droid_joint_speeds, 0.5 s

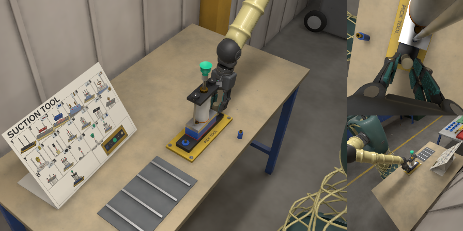R joints 120 30 36 119 -79 -37 -6, 633 -105 70, 4 16 -99, 98 -22 0, 35. Torso joints 632. Base. Camera 345 961 1058, 29 -66 -69, -91 -41 1

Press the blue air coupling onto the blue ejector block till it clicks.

[0.13, 0.04, 0.00, 0.08, 0.07, -0.05, 0.06, 0.69, -0.001, 0.000, 0.000, 0.000]
